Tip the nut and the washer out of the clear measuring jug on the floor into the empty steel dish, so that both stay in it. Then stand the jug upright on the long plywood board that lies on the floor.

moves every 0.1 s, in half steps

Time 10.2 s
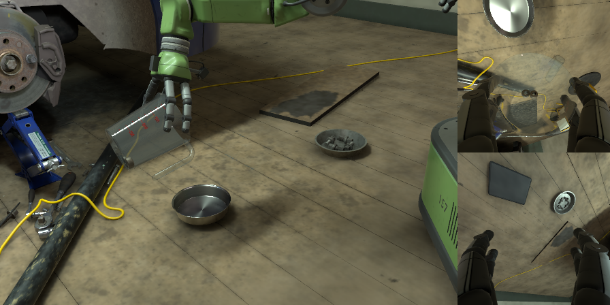C528 R649565554485595528402482506126t518426647i518574647m482574647r482426647e688551482 L458602480480589458557475421114t518567648i518437649m482435649r482557652e542535482

R502528499e498528501 L502526499e498530501
R500540500e498538501 L500536500e498538501
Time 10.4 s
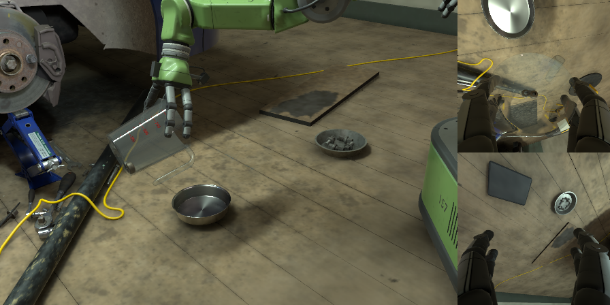C528 R650568554485595528402482506126t518426647i518574647m482574647r482426647e688554482 L457606480480589458557475421114t518567648i518437649m482435649r482557652e542538482

R500550500e500546500 L500546500e498540501
R502552499e499548498 L502550499e498540501
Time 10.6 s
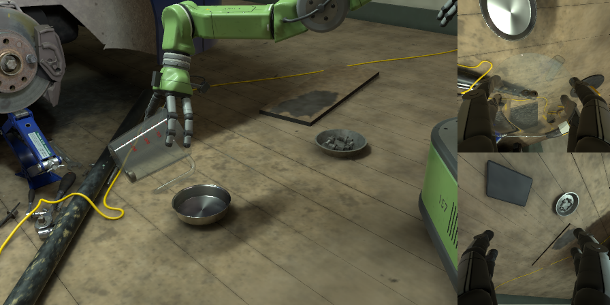C528 R649574554485595528402482506126t518426647i518574647m482574647r482426647e689559482 L457611480480589458557475421114t518567648i518437649m482435649r482557652e542543482

R502544499e500544500 L502544499e498540501
R502540499e498542501 L500538500e498542501
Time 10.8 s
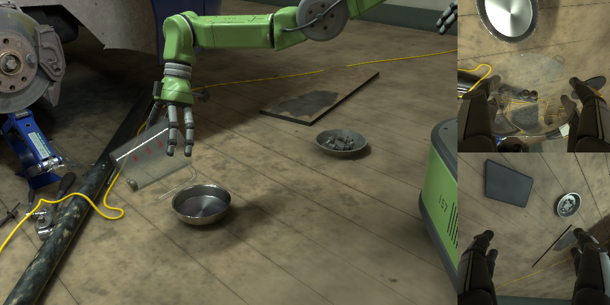C528 R649579554485595528402482506126t518426647i518574647m482574647r482426647e689564481 L457616480480589458557475421114t518567648i518437649m482435649r482557652e542547482

R502540499e498542501 L500536500e500544500
R500540500e498542501 L501538502e500544500
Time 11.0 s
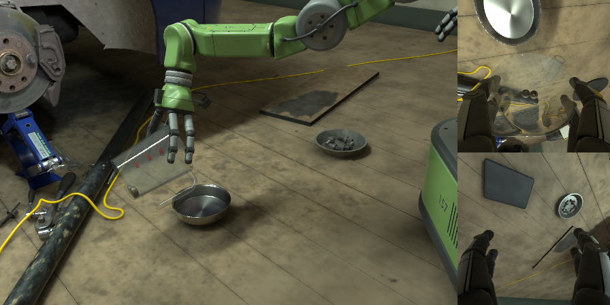C528 R650584554485595528402482506126t518426647i518574647m482574647r482426647e689568481 L457621480480589458557475421114t518567648i518437649m482435649r482557652e542552482

R500544500e498544501 L502540499e500542500
R500540500e498542501 L502538499e500542500
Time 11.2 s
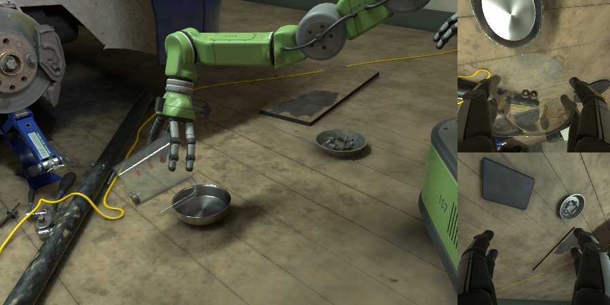C528 R649589554485595528402482506126t518426647i518574647m482574647r482426647e689573481 L458626480480589458557475421114t518567648i518437649m482435649r482557652e542556482

R502540499e500540500 L500538500e498540501
R502540499e500540500 L500536500e498542501
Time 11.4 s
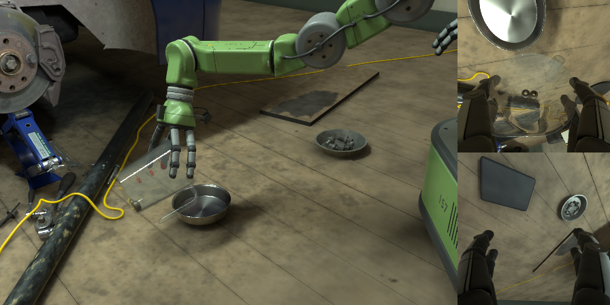C528 R650593554485595528402482506126t518426647i518574647m482574647r482426647e689577481 L457630480480589458557475421114t518567648i518437649m482435649r482557652e542561482

R502542499e498542501 L500538500e500544500
R500542500e498544501 L502540499e500544500
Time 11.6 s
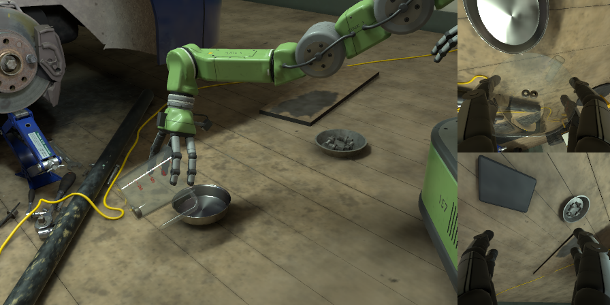C528 R650598554485595528402482506126t518426647i518574647m482574647r482426647e689582481 L457635480480589458557475421114t518567648i518437649m482435649r482557652e542565482

R499540498e498542501 L502538499e500542500
R500532497e497536503 L500530500e500542500
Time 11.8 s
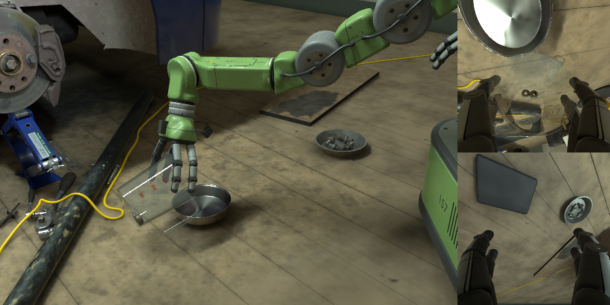C528 R649601554485595528402482506126t518426647i518574647m482574647r482426647e689587481 L458638480480589458557475421114t518567648i518437649m482435649r482557652e542570482

R502522499e498528504 L501520502e500540500
R500512500 L501508502e500524500
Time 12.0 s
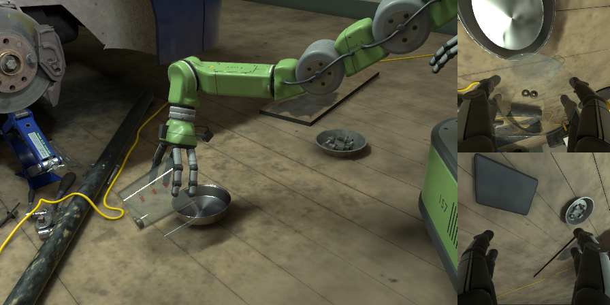C528 R649604554485595528402482506126t518426647i518574647m482574647r482426647e688590482 L458641480480589458557475421114t518567648i518437649m482435649r482557652e542574482

R500502500
hold
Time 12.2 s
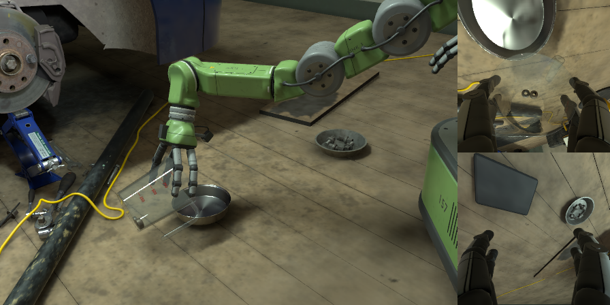C528 R649604554485595528402482506126t518426647i518574647m482574647r482426647e688590482 L457641480480589458557475421114t518567648i518437649m482435649r482557652e542575482

L502498499
hold
L500498500
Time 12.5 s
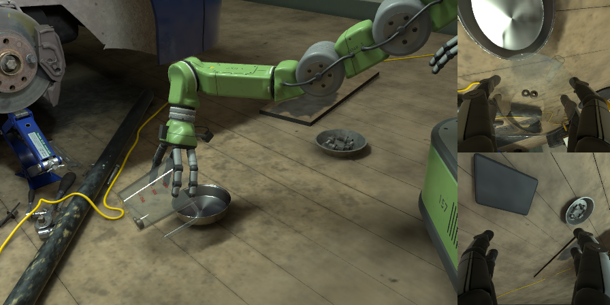C528 R649604554485595528402482506126t518426647i518574647m482574647r482426647e688590482 L458641480480589458557475421114t518567648i518437649m482435649r482557652e542575482

L501500510494504505500
L501502523485510510500t500479504i500536503r500462500
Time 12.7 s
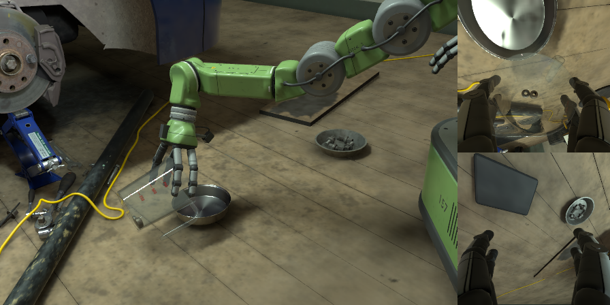C528 R649604554485595528402482506126t518426647i518574647m482574647r482426647e688590482 L457641481479588457556475421114t518567648i518437649m482435649r482557652e543576483

L503506537476518515500
L505508546468524521500
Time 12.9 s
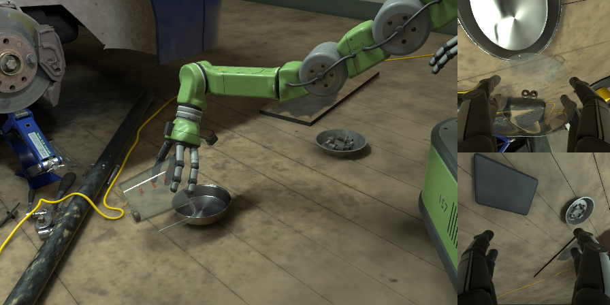C528 R649604554485595528402482506126t518426647i518574647m482574647r482426647e688590482 L457642485472583451553471420114t519567648i518437649m482435649r482557652e545577486

L509510542468522524500
L516512534474518525500
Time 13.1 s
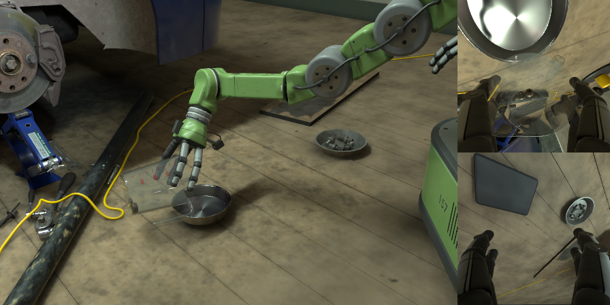C528 R649604554485595528402482506126t518426647i518574647m482574647r482426647e688590482 L458643490459572444548465420114t519567648i518437649m482435649r482557652e549580489

L518512521481514521500
L514508514487510516500
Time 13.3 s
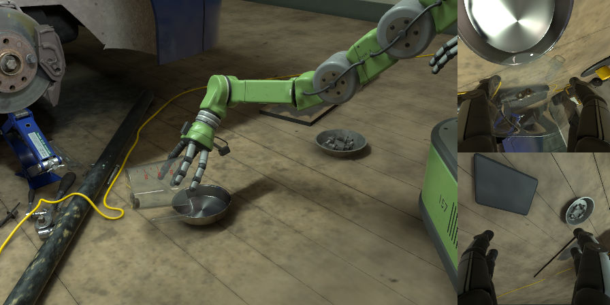C528 R649604554485595528402482506126t518426647i518574647m482574647r482426647e688590482 L460645492451565442547463420114t519567648i518437649m482435649r482557652e554583491

L511502509492506515500
L511502507493504511500
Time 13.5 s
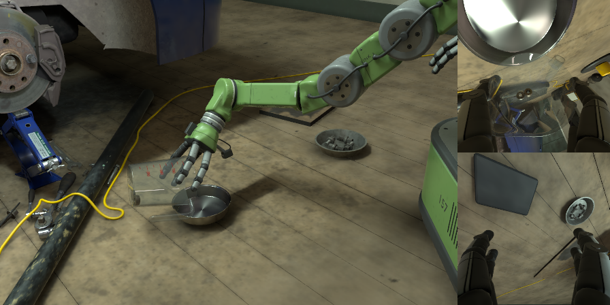C528 R649604554485595528402482506126t518426647i518574647m482574647r482426647e688590482 L461645493447561441547463420114t519567648i518437649m482435649r482557652e556585491

L510502505496504508500
L505502503496504508500
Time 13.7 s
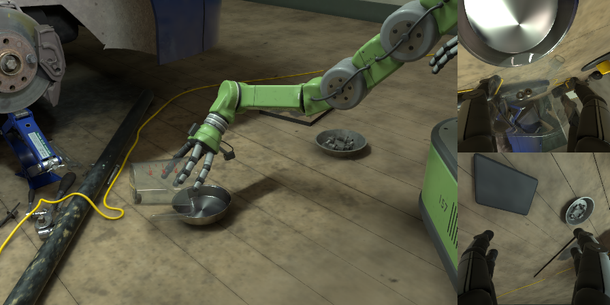C528 R649604554485595528402482506126t518426647i518574647m482574647r482426647e688590482 L461645493445559441547463420114t519567648i518437649m482435649r482557652e558587491

L505500503496504508500
L507500502498504507500
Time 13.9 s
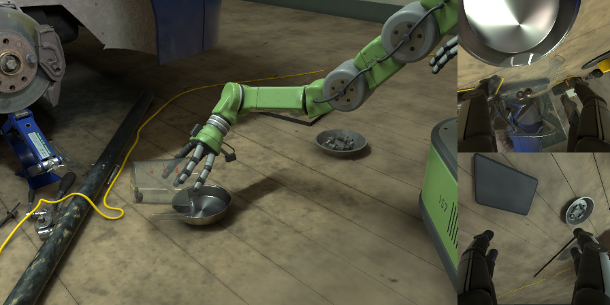C528 R649604554485595528402482506126t518426647i518574647m482574647r482426647e688590482 L462646494443557441546463419114t519567648i518437649m482435649r482557652e559588491

L507500502498502507500
L505500503498502507500
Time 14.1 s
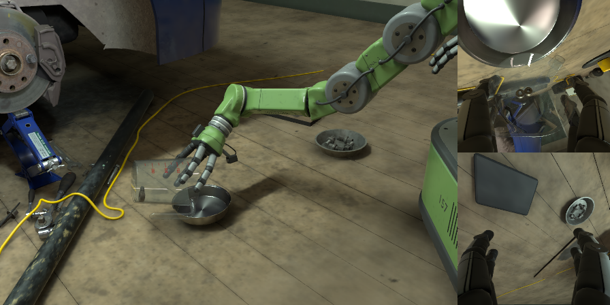C528 R649604554485595528402482506126t518426647i518574647m482574647r482426647e688590482 L462646494441555441547464419114t519567648i518437649m482435649r482557652e561589490

L505500503498504507500
L506500500498504507500
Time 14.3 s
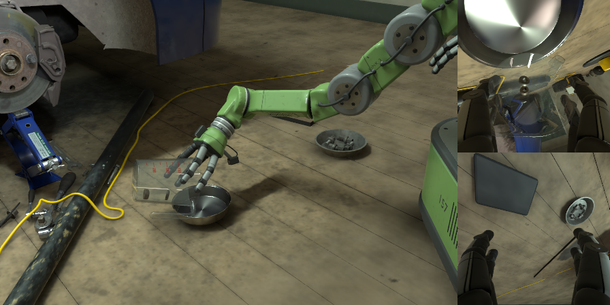C528 R649604554485595528402482506126t518426647i518574647m482574647r482426647e688590482 L463646494439553442546464419114t519567648i518437649m482435649r482557652e562590490

L506498500498502507500
L506498500498502507500
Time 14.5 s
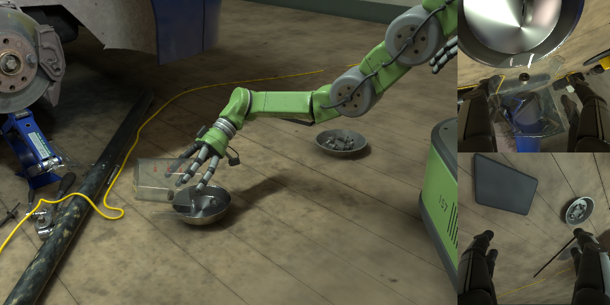C528 R649604554485595528402482506126t518426647i518574647m482574647r482426647e688590482 L463646494437552442546464419114t519567648i518437649m482435649r482557652e563591489

L506500500498502507500
L504500502499502508500
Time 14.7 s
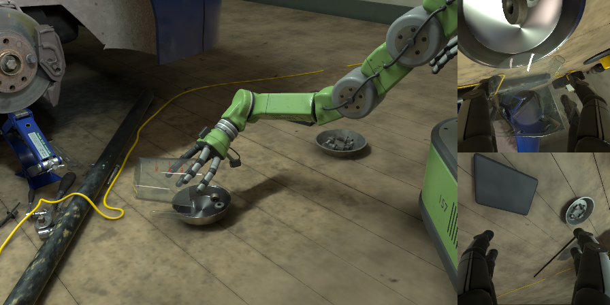C528 R649604554485595528402482506126t518426647i518574647m482574647r482426647e688590482 L464647494436550442546465419114t519567648i518437649m482435649r482557652e564592489

L504500502501504507500
L506500500500504506500
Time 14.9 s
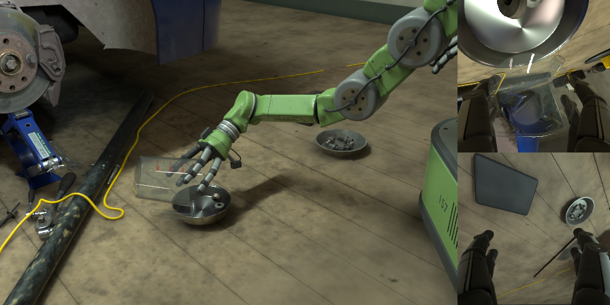C528 R649604554485595528402482506126t518426647i518574647m482574647r482426647e688590482 L464647495434548443546466418114t519567648i518437649m482435649r482557652e566593489

L506500500498502507500
L504498502498502507500
